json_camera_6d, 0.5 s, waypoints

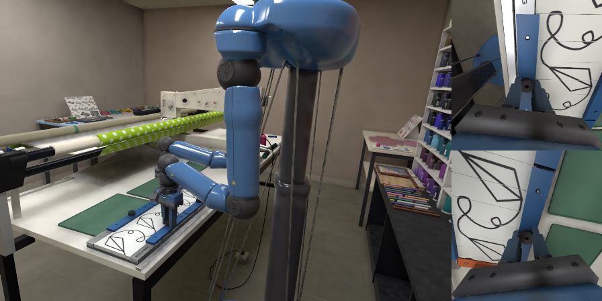R -279 190 1297, -5 97 24, -100 -4 -3, 25. L -209 264 1025, -4 97 26, -84 -17 52, 24. Base. Camera 1422, 5 -97 -25
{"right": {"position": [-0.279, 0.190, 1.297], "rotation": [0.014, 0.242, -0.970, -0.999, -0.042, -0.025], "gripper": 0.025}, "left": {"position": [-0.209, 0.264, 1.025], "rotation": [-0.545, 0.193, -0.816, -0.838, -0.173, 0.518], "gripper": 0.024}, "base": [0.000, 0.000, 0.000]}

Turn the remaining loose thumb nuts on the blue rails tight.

{"right": {"position": [-0.280, 0.189, 1.298], "rotation": [-0.887, 0.073, -0.457, -0.460, -0.241, 0.855], "gripper": 0.016}, "left": {"position": [-0.209, 0.264, 1.023], "rotation": [-0.993, -0.067, 0.096, 0.109, -0.245, 0.963], "gripper": 0.018}, "base": [0.000, 0.000, 0.000]}
